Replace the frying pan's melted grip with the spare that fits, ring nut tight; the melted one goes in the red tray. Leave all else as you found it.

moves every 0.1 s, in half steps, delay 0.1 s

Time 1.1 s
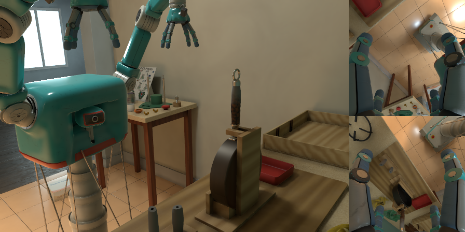C515 R450500425500600500554500584126t500427623i572500623m500572623r428500623e392483446 L504506524499600500446500416126t500573623i573500623m500427623r427500623e471478583

R498498501 L498498501
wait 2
Re491488496 Le502490506
R498498501e486480496 Le500482508
Re484478494 L499498502e501480510
Re486478494 Le501480510
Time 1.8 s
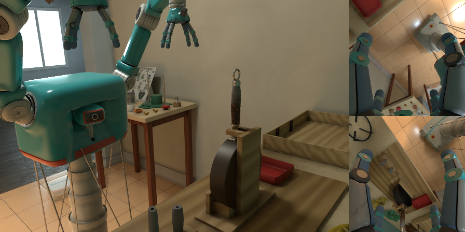C515 R450500425500600500554500584126t500427623i572500623m500572623r428500623e390481445 L504506524499600500446500416126t500573623i573500623m500427623r427500623e471476584

Re483474492 L500500500e501474510
Re483470490 Le503472510
Re483468490 Le503468512
Re483466490 Le503466512
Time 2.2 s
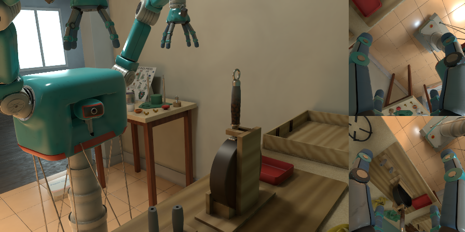C515 R450500425500600500554500584126t500427623i572500623m500572623r428500623e387475444 L504506524499600500446500416126t500573623i573500623m500427623r427500623e471471586

R498500501e483464490 Le503464510
Re485464490 Le505464509
R498498501e485462492 Le505464509
Re487462491 Le504462507
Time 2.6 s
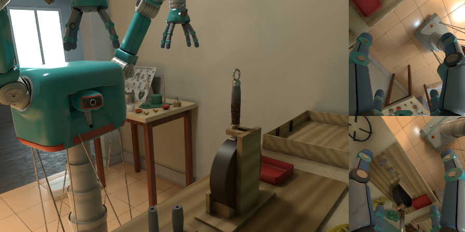C515 R450501425500600500554500584126t500427623i572500623m500572623r428500623e383468442 L504507524499600501446500416126t500573623i573500623m500427623r427500623e472463588

Re489464491 L501498502e506462507
Re489464491 Le505464505
R498498501e491464492 Le505464503
Re493464491 Le505464503
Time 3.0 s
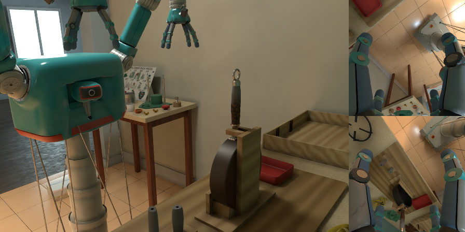C515 R450501425500600500554500584126t500427623i572500623m500572623r428500623e381459440 L504507524499600500446500416126t500573623i573500623m500427623r427500623e473455589

Re493464491 Le507464502
Re495464491 Le507464502
R498496501e495464491 L498496501e506464500
Re497466490 Le506464498
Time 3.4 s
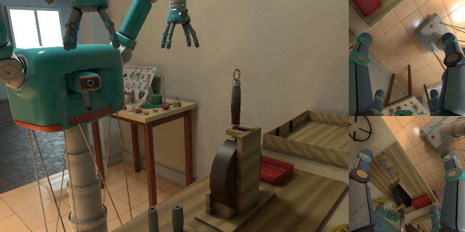C515 R451501425500600500554500584126t500427623i572500623m500572623r428500623e380451438 L504507524499600500446500416126t500573623i573500623m500427623r427500623e474447590

Re498466492 Le508464498
Re498468494 Le508468498
Re498476494 Le506476498
Re501482496 Le503482497
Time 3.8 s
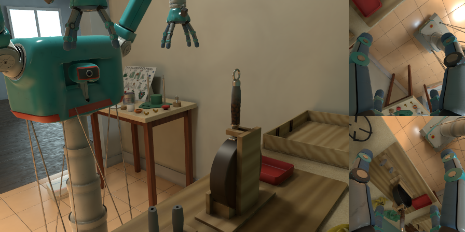C515 R451501425500600500554500584126t500427623i572500623m500572623r428500623e379444436 L504506524499600500445500416126t500573623i573500623m500427623r427500623e476439589

R498496501e499484496 Le503484497
Re499488498
L499494502
hold
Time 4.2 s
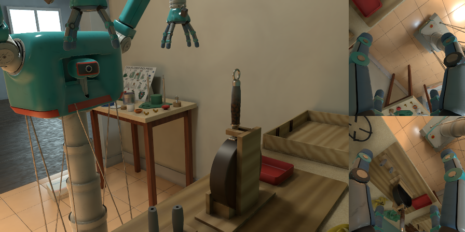C515 R450501425500600500554500584126t500427623i572500623m500572623r428500623e379440436 L504507524499600500446500416126t500573623i573500623m500427623r427500623e476435589

hold
L498496501
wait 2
B504500503
B516500513
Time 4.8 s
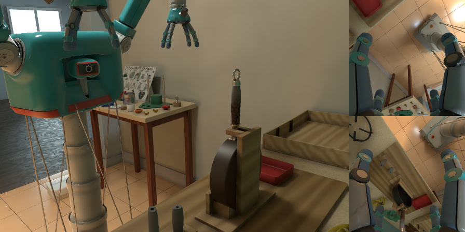C515 R450501425500600500554500584126t500427623i572500623m500572623r428500623e379440436 L504506524499600500446500416126t500573623i573500623m500427623r427500623e476435589

B532501527
B543501538
R514502498 B546500540
L500498500 B543501540
